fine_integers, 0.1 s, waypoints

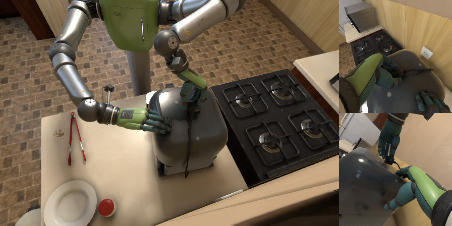R 654 194 282, 3 66 -75, 2 75 66, 96, tips 15 -12 123, 21 103 125, 5 106 125, -12 107 122, -28 103 103. L 599 310 343, 47 -2 -88, 14 -98 10, 18, tips 15 -28 125, 21 -61 126, 4 -61 125, -13 -54 122, -28 -56 109. Camera 954 230 876, -52 1 -86, -8 100 6
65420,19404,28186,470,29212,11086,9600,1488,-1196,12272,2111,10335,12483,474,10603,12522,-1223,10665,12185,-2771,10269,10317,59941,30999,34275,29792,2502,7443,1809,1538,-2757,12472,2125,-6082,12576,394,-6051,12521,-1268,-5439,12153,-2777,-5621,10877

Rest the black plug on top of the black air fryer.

65386,19330,27705,456,29288,10867,8587,1493,-1208,12268,2092,9151,12758,372,10604,12521,-1218,10661,12188,-2838,10377,10291,59016,30341,34513,29513,4119,7767,401,1752,-5739,11420,1993,-4055,11710,461,-5032,12090,-1247,-5396,12100,-2773,-5626,10876
